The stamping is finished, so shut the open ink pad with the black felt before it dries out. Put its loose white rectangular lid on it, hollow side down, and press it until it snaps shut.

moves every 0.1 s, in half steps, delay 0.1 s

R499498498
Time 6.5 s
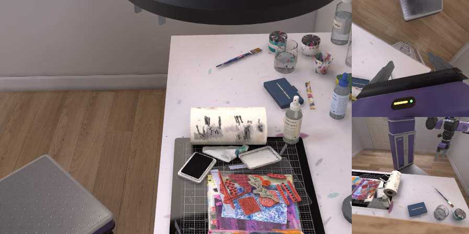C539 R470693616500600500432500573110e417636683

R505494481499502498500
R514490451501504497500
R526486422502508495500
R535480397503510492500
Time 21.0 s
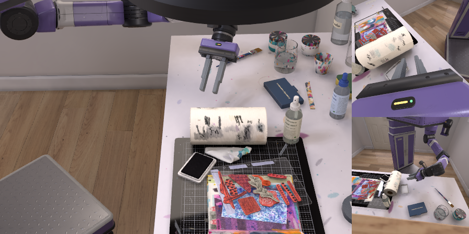C539 R514718546471564429407500537025e457693628

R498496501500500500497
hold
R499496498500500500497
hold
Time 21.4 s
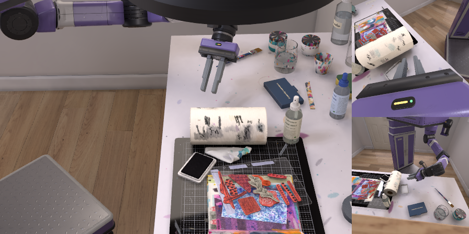C539 R514718546471564429407500537019e457693628

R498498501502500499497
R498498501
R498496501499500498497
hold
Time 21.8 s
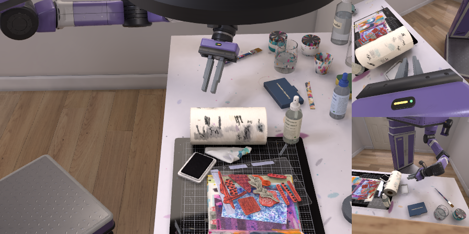C539 R514718546471565429407500537013e458693628

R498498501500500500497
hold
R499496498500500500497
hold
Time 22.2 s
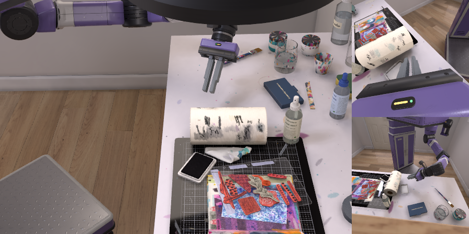C539 R514718546472565429407500537004e457693628

R500498500500498500540
R510504504498486501540
R521510509496472500540
R531514511494462500540
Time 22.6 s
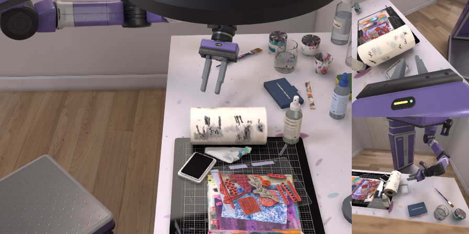C539 R516719546477564427405500530042e457694630

R538518513492454501540
R540520514492452501540e465542556
R537516515493454499532
R527512513496466500500
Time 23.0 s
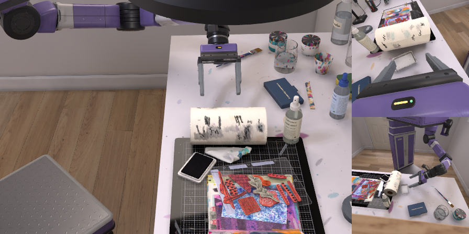C539 R524724549503560420400500496107e450703641

R518508508496478500500
R512504504497486499500
R505502502498490501500
R503498501500494500500
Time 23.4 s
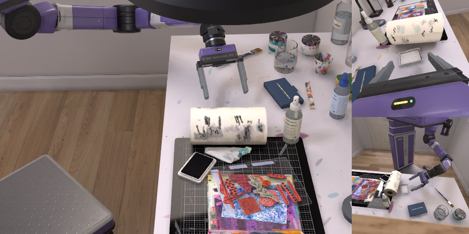C539 R528726551517557420402500479110e445709647

hold
hold
R498498501
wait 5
R498498496
hold
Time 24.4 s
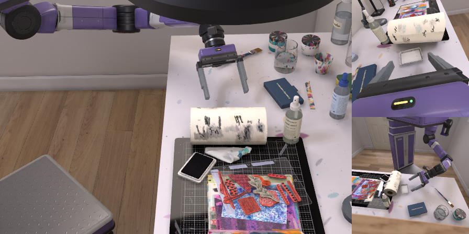C539 R529726551518558420402500478110e445709647

hold
R499498498
R501506491
R504518483498498501500
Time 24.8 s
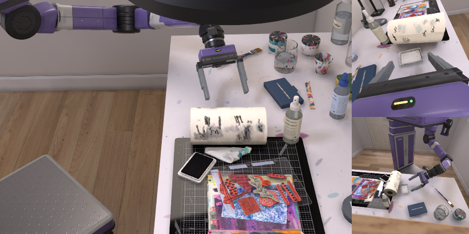C539 R529726550518558420402500478110e445709646

R505528474
R505532470
R505530474
R505524481
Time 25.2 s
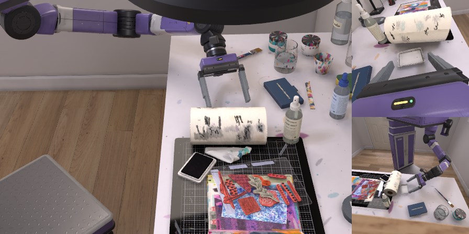C539 R530732545518557420403500478110e446712643

R503514486
R501506491
hold
hold
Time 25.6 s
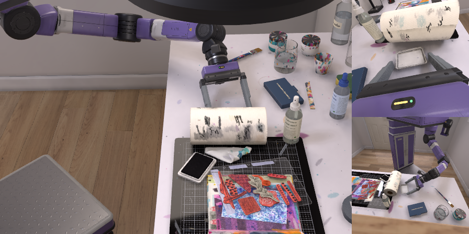C539 R531736542518557420403500477110e447714640

R498498501
hold
hold
hold
R497496499500500500497
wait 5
R500498500
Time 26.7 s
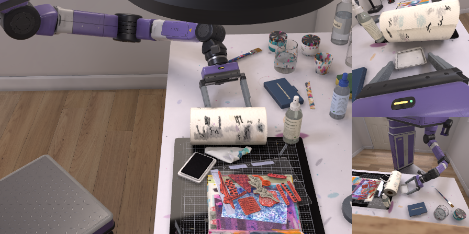C539 R531737542518557420403500477109e447714640

R500498500500500500497
hold
R498496501500500500497
hold
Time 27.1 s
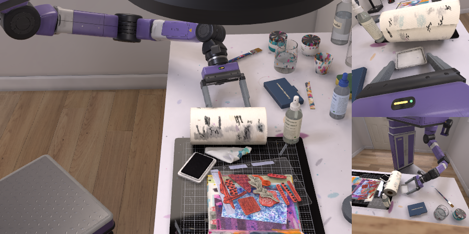C539 R531737542518557420403499477101e447714640

R500496500500500500497
hold
R497498499500500500497
hold
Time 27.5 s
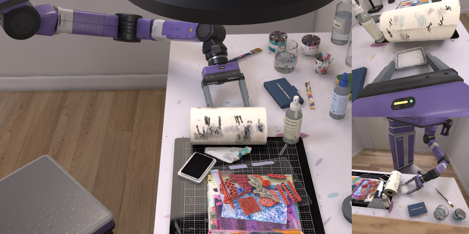C539 R531737542518557420403499477098e447714640

hold
R499490503502502499500
R498478510506502498500
R494470518517506493500e512456513
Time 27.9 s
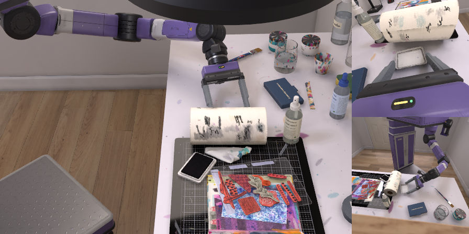C539 R531735543518559421402501478098e447712640

R491470525532514489500e521428509
R490472528544518486500e527416497
R490474528549518486500e525412492
R491472530549518486500e523412486
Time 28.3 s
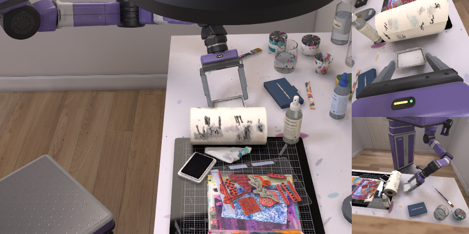C539 R529730548516575436401513490098e451700641

R492472534549520486500e518414482
R491472532548520485500
R493470531548518485500
R493472531549518486500
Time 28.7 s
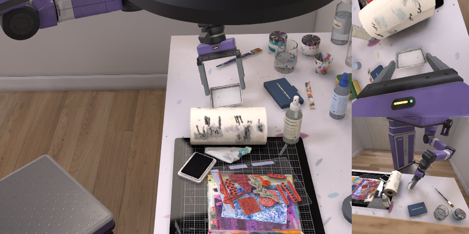C539 R527724555518592465404524512098e455681638

R493476529549520486500
R495478530548520485500
R495482530548518485500e504444468
R496486528549518486500e502448467
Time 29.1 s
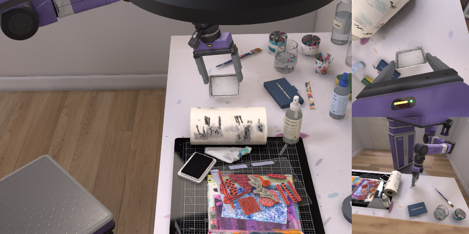C539 R526720562527596498410526535098e457668631

R498492527549518486500
R497502523548518485500
R498510520548518485500
R499516518548520485500
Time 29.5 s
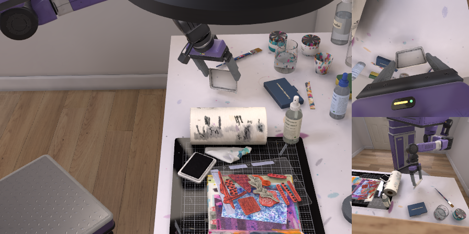C539 R526720568541586531420516558098e458659622

R499522518548520485500e506490461
R498520516544516486500
R498514512535512490500
R499510507523508493500
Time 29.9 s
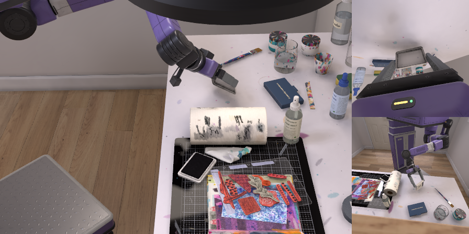C539 R526724571553569549429504570098e459657616

hold
R498498501502502499500
hold
hold
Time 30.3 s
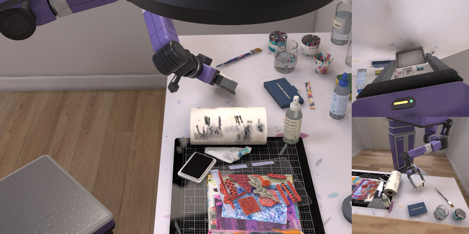C539 R526726572556564552432500573098e459658613

hold
R493506494
R486514486
R479512481
R475508480497500503500e502502488
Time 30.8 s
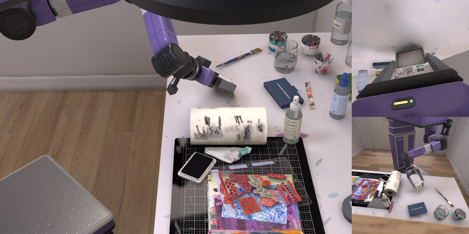C539 R525728570556565552432500573098e460660612

R475510480488500513500e500500504
R480510482479500524500e498504522
R483510485473500529500e498508531
R483510485473500529500e497512534
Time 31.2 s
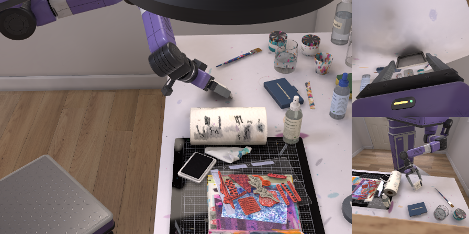C539 R520730566547576545431500573099e460661615

R484512487475500528500e498516531
R487512488475500528500e499522529
R487514488473500529500e499526529
R487516490475500528500e497524525
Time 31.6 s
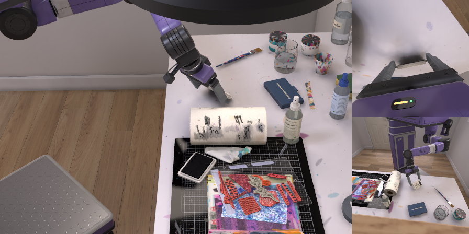C539 R516733563529591528431500573099e459665621

R488516492475500528500
R491514493474498526500
R493512494477498523500
R494510496482500518500
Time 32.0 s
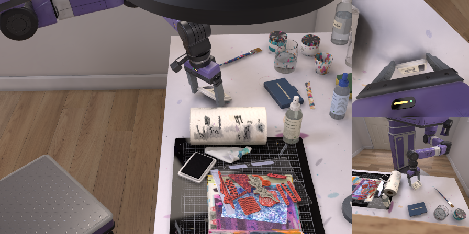C539 R514736561512599511431500573099e459670624

R495508498486502514500
R497504497491502510511
R497500499
hold
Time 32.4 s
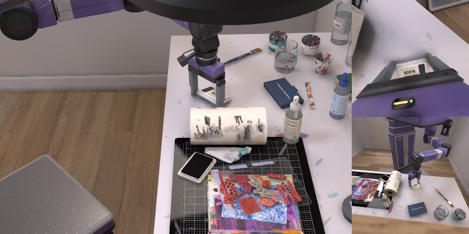C539 R514739560500600500432500573107e459675626

hold
R501496502
R508488508
R515478515
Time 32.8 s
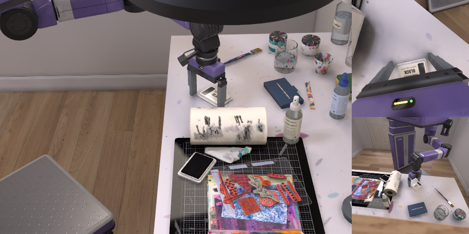C539 R513739560500600500432500573110e459675626

R521476519
R522478521500502500497e498486501
R518486517500514500500e498490501
R511494511500532500500e498494501
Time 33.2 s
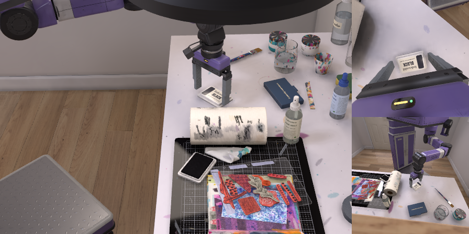C539 R518734565500600500433500574109e459672626

R504498505500562500497
R499498503499588498500
R497498499499600498497e501504502
R498496501500602500500
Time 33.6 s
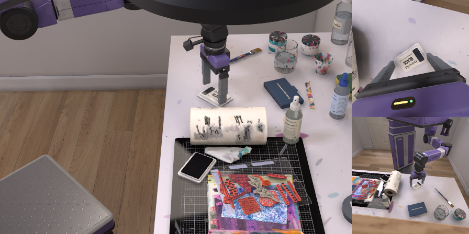C539 R519734566500600499471501596104e459673626

R500496500502600499497e499500498
R500498500502594499500
R497496499500578500497e501498497
R497496499500562500500
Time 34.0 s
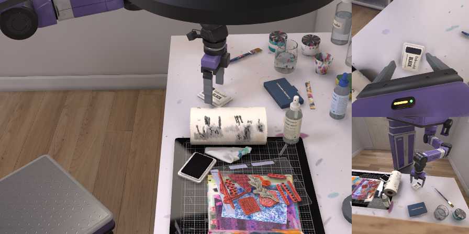C539 R519734566500600500552500586095e459673625

R498496501499540498497
R498498501500520500500
R498498501500508500497
hold
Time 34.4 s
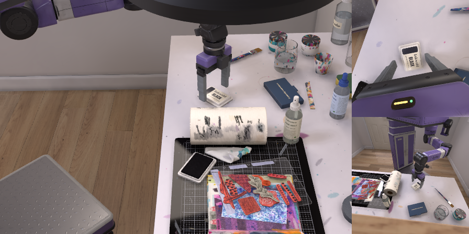C539 R519734566500600500572500569089e459673626

R500496500500500500497
hold
hold
hold
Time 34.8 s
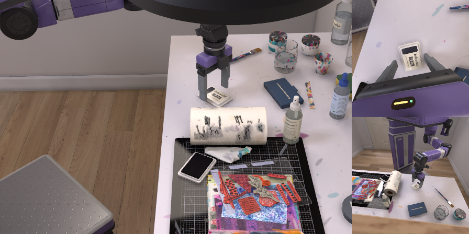C539 R519734565500600500573501569086e459673625

R501504502
R503512503501500497500
R503518503
R502516504
R501512502500498500500
